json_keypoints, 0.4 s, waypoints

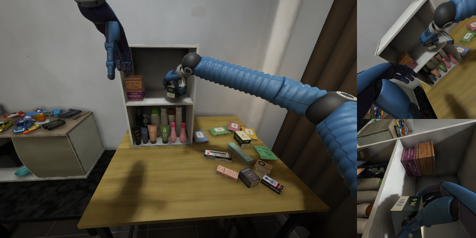R 897 -37 366, 60 -14 -78, 46 87 20, 68, tips 15 -1 143, 23 82 142, 6 81 142, -11 81 138. L 551 132 518, 0 0 -100, -100 0 0, 116, tips 15 27 139, 23 -111 142, 6 -111 142, -10 -112 137. Camera 149 -6 572, 88 -6 -46, -7 -100 1
{"right": {"points": [824.5, -20.9, 460.4, 877.0, -75.4, 357.4, 917.3, 0.5, 375.1], "thumb": [15.3, -1.2, 142.7], "index": [22.7, 81.9, 142.0], "middle": [6.0, 81.3, 142.1], "ring": [-10.7, 81.5, 137.6]}, "left": {"points": [551.1, 131.5, 637.9, 482.7, 131.5, 518.1, 618.9, 131.6, 517.8], "thumb": [15.1, 26.9, 138.8], "index": [23.0, -110.9, 142.2], "middle": [6.0, -110.9, 142.1], "ring": [-10.5, -111.5, 137.4]}}

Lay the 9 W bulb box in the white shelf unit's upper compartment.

{"right": {"points": [856.4, -27.4, 435.0, 913.2, -75.2, 334.0, 946.4, -12.4, 349.0], "thumb": [15.4, 7.3, 144.3], "index": [22.2, 75.1, 141.0], "middle": [6.0, 78.1, 141.6], "ring": [-10.5, 78.9, 136.8]}, "left": {"points": [550.6, 131.6, 638.0, 482.3, 131.6, 518.1, 618.5, 131.7, 517.9]}}
